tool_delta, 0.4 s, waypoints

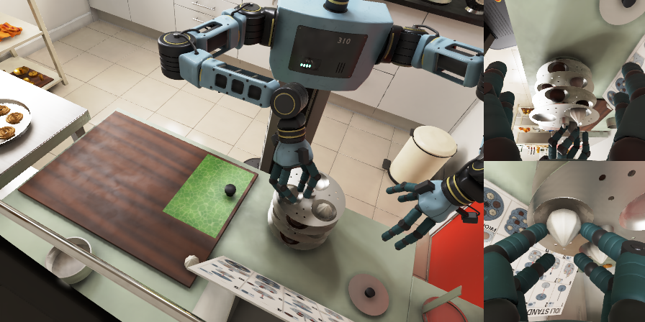R 180 593 418, 20 87 -46, 92 0 39, 31, tips 19 -24 131, 19 24 131, -19 18 130, -19 -19 130. L 404 586 363, -35 92 14, -37 0 -93, 112, tips 19 66 131, 19 -66 131, -19 -66 131, -19 66 131. Base. Camera 776, 7 76 65, 100 -9 0

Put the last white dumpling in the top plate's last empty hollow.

R500500500500500500508t500496500i500504500m500508501r500492501 L500500500 B500500500
